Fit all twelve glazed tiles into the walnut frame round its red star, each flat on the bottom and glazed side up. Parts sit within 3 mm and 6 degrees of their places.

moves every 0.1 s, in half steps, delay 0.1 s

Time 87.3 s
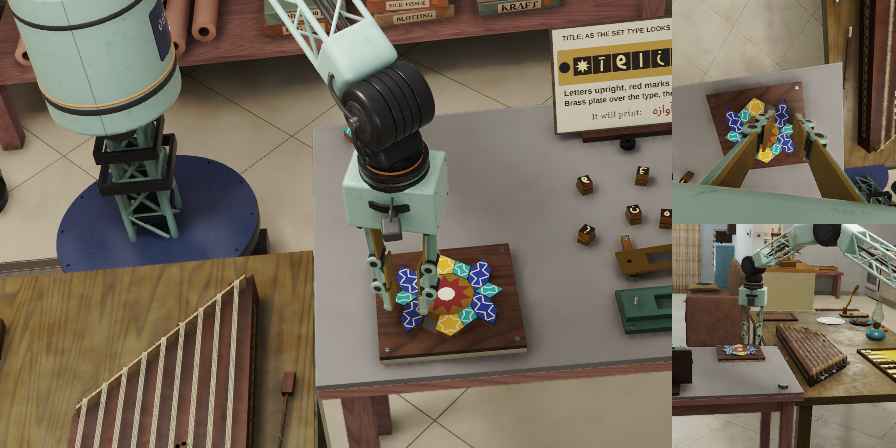C545 R491798512500600499403500524037e431669602

R482484609501476502500
R480492613501476502500
R480498613504476502500
R479498614504478502500
R480500613504478502500
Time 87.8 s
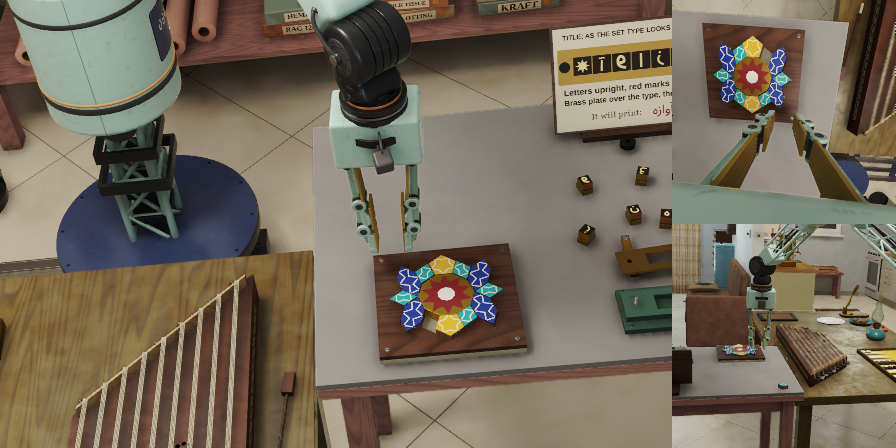C545 R486795541501600498400501503037e428644617

R480500616505476503500
R480498613505476503500
R482500612505478503500
R480498613504478502500
R480500613504476502500
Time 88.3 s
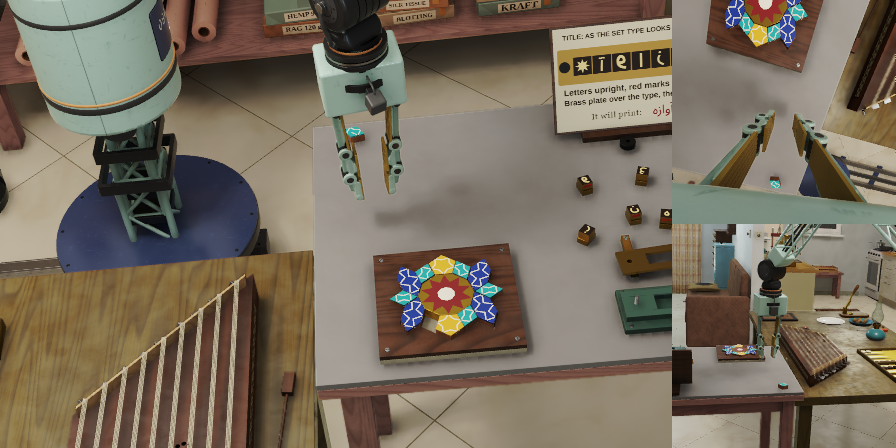C545 R481795570501600498402501482037e427627632

R480502613504476502500
R482504612505478503500
R482514612505478503500
R483520611504476502500
R484526599504476502500
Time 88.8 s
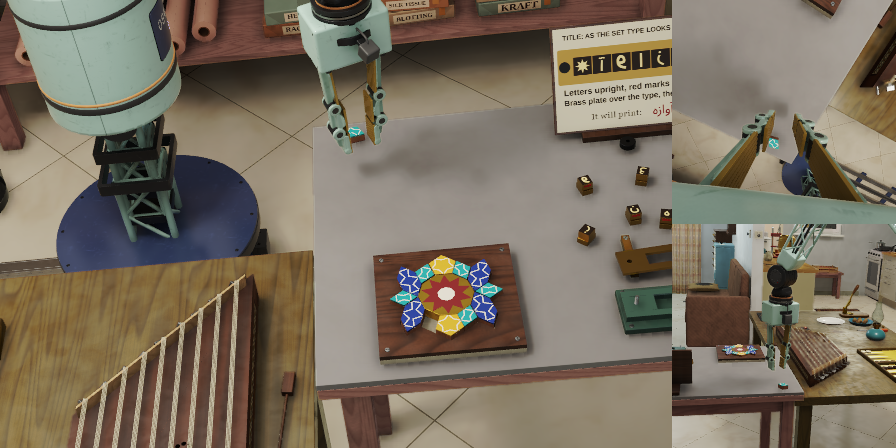C545 R476797600501600498408500462037e427616647

R485526584504478502500
R491526553504486502500
R496518527504492502500
R499510508
hold
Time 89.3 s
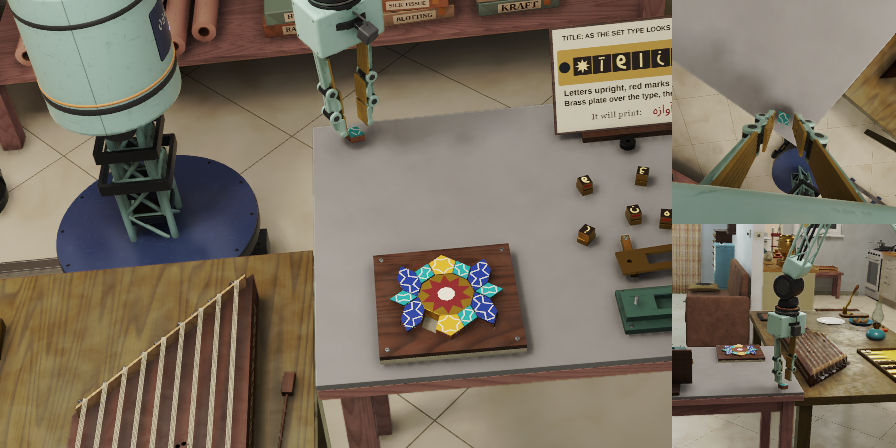C545 R473803616500600499414499449037e430614654

hold
hold
R500506500
R500512500
R500514500
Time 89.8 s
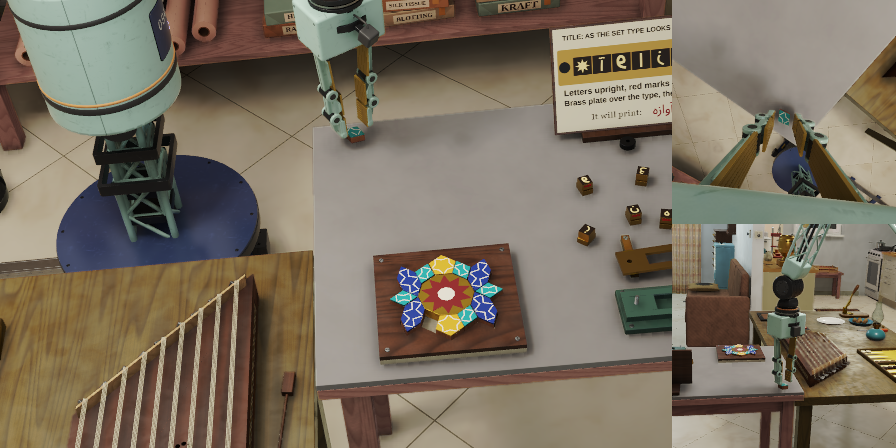C545 R473804616500600500414500449037e431615653

R502512499
R502508499
R500506500
hold
R500500500500500500481
